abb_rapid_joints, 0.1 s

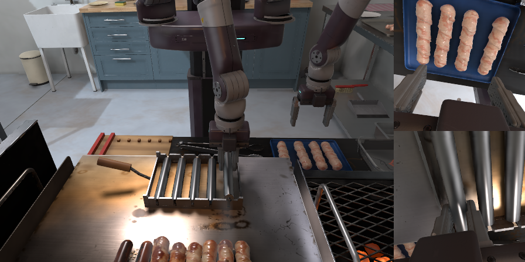R joints -30 65 13 75 0 27 30, 459 40 144, -1 0 -100, 0 -100 0, 23. L joints 36 36 51 110 0 -17 -35, 229 311 136, 0 0 -100, 1 -100 0, 94. Torso joints 852. Base. Camera 1025 13 625, -83 -7 -55, -7 100 -3
T_ROB_R: MoveAbsJ [-29.8,65.5,12.6,75.4,0.1,26.8,29.7], vmax, fine, tool0;
T_ROB_R: g_MoveTo 22.8;
T_ROB_L: MoveAbsJ [35.9,36.4,51.5,109.5,-0.2,-17.2,-35.1], vmax, fine, tool0;
T_ROB_L: g_MoveTo 94.0;
Set_torso [851.6];
Set_base [0.0,0.0,0.0];

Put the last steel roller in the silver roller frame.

T_ROB_R: MoveAbsJ [-29.8,68.0,12.8,73.6,-0.1,25.8,29.9], vmax, fine, tool0;
T_ROB_R: g_MoveTo 0.0;
Set_base [-0.2,-0.2,0.0];
